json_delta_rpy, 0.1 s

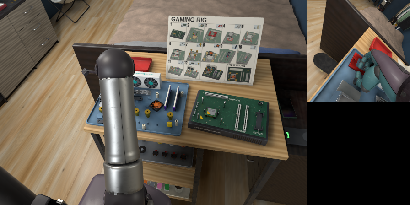R 598 328 0, 0 0 -100, 97 25 0, 2, tips 18 33 106, 19 57 107, 7 43 74, -10 40 65, -22 39 59. Base. Camera -109 -193 774, 62 28 -73, 33 -94 -8

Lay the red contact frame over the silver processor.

{"arm": {"grip": 0.00, "thumb": {"thumb_x": 0.1, "thumb_y": 1.6, "thumb_z": -0.7}, "index": {"index_x": 0.1, "index_y": -1.4, "index_z": -0.8}}}
